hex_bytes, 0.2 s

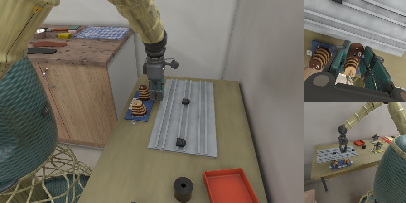R 2 481 681, 1 100 0, -20 0 -98, 34. Base. Camera 591, -2 61 79, 100 4 0

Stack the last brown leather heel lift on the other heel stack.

6028517DF800800800BD0800800800
